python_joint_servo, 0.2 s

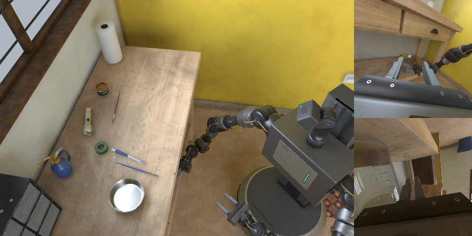R joints 15 45 -78 44 53 28 80, 502 -485 349, 91 35 -21, -36 93 -4, 10. L joints 63 27 -98 114 9 -7 -120, 447 -105 684, 17 -98 -6, -99 -17 0, 50. Torso joints 419. Camera 875 263 2104, -30 -52 -80, -83 56 -6
right.servo_j([0.260, 0.787, -1.366, 0.759, 0.922, 0.494, 1.388])
right.gripper.move(0.010)
left.servo_j([1.099, 0.476, -1.702, 1.997, 0.154, -0.125, -2.095])
left.gripper.move(0.050)
torso.move(0.419)

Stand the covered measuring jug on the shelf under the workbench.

right.servo_j([0.260, 0.789, -1.371, 0.764, 0.930, 0.486, 1.373])
right.gripper.move(0.000)
left.servo_j([1.098, 0.477, -1.702, 1.999, 0.155, -0.124, -2.096])
